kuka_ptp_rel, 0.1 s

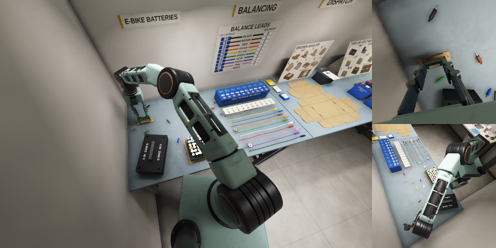R joints -33 71 35 50 -36 67 41, 487 492 99, 0 0 -100, 36 -93 0, 45. Torso joints 448. Base. Camera -9 142 752, 56 6 -83, 10 -99 0

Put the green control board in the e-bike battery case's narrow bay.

PTP_REL {A1 -0.02, A2 0.30, A3 -0.15, A4 0.07, A5 -0.05, A6 -0.41, A7 0.03}
